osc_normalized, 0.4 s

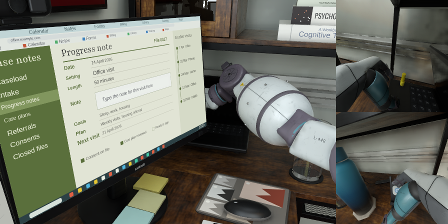R 347 -140 129, 42 46 -78, 74 -68 0, 119, tips 21 -14 152, 30 130 154, 6 130 155. L 901 339 98, 57 -10 -81, -26 -96 -6, 61, tips 21 -17 153, 30 -99 155, 6 -99 154. Camera 44 820 490, 84 -42 -35, -44 -90 1

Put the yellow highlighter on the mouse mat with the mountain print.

[0.000, 0.000, 0.000, 0.000, 0.000, 0.000, -1.00, 0.000, 0.000, 0.000, 0.000, 0.000, 0.000, 0.000, 0.000, 0.000, 0.011, 0.017, 0.010, 0.010, -0.008, 0.016, -0.03, 0.000, 0.000, 0.000, 0.000, 0.000, 0.000, 0.000, 0.000, 0.000]
